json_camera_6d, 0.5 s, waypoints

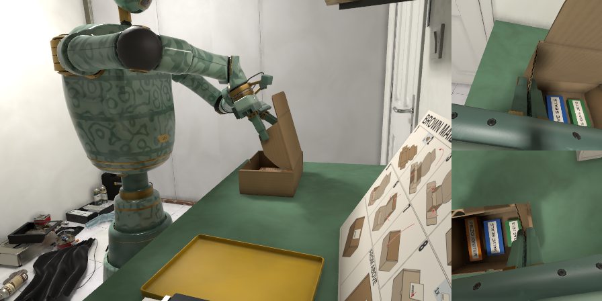R 110 -42 884, 48 87 6, -26 22 -94, 2. L 193 -87 1097, 79 56 -25, -45 26 -86, 3. Base. Camera 349, -6 -97 -23
{"right": {"position": [0.110, -0.042, 0.884], "rotation": [0.836, -0.435, -0.335, -0.265, 0.215, -0.940], "gripper": 0.002}, "left": {"position": [0.193, -0.087, 1.097], "rotation": [0.421, -0.785, -0.455, -0.449, 0.255, -0.856], "gripper": 0.003}, "base": [0.000, 0.000, 0.000]}

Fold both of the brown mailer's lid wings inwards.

{"right": {"position": [0.108, -0.039, 0.897], "rotation": [0.744, -0.451, -0.494, -0.419, 0.262, -0.870], "gripper": 0.004}, "left": {"position": [0.184, -0.079, 1.090], "rotation": [0.417, -0.851, -0.319, -0.292, 0.206, -0.934], "gripper": 0.004}, "base": [0.000, 0.000, 0.000]}
